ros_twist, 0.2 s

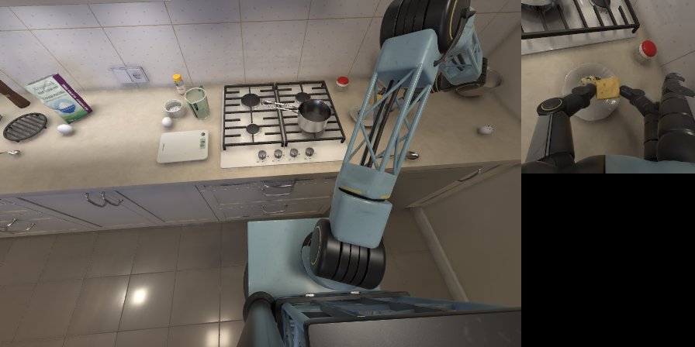R 710 -386 111, 49 50 -72, 86 -40 31, 38, tips 0 -32 176, 30 103 173, 0 29 179, -30 99 174. Base. Camera 6 200 713, 49 -2 -87, -5 -100 0

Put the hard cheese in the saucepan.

twist: {linear: {x: -0.003, y: 0.014, z: 0.093}, angular: {x: -0.20, y: -0.39, z: -0.76}}
gripper: {position: 0.023}
thumb: {thumb_x: 0.000, thumb_y: 0.000, thumb_z: 0.000}
index: {index_x: 0.000, index_y: 0.021, index_z: -0.010}
middle: {middle_x: 0.000, middle_y: 0.000, middle_z: 0.000}
ring: {ring_x: 0.000, ring_y: -0.009, ring_z: 0.004}
cmd_vel: {linear: {x: 0.000, y: 0.000}, angular: {z: 0.00}}
